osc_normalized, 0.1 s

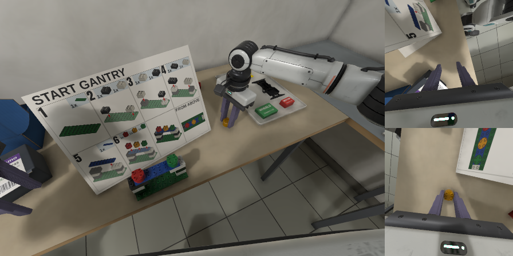R 539 -181 819, 0 0 -100, 87 50 0, 30. L 290 360 898, 0 0 -100, -99 -11 0, 48. Base. Head -6 52. Camera 145 -8 1292, 62 -6 -78, -10 -100 0

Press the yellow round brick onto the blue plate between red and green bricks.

[0.001, 0.000, 0.041, 0.000, 0.000, 0.000, 0.75, 0.000, 0.000, 0.000, 0.000, 0.000, 0.000, 0.25, 0.000, 0.000, 0.000, 0.000, 0.000]
